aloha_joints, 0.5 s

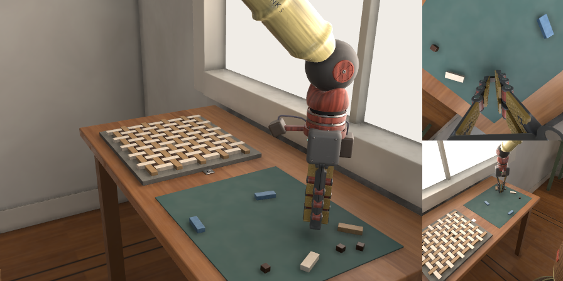R joints 35 48 24 63 0 45 27, 622 -411 38, 0 0 -100, 88 47 0, 12. Torso joints 249. Camera -22 -734 469, 69 62 -38, 67 -74 0
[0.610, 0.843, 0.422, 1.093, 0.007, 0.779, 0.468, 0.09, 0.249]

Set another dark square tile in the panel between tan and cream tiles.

[0.481, 0.732, 0.455, 1.192, 0.006, 0.752, 0.452, 0.07, 0.249]
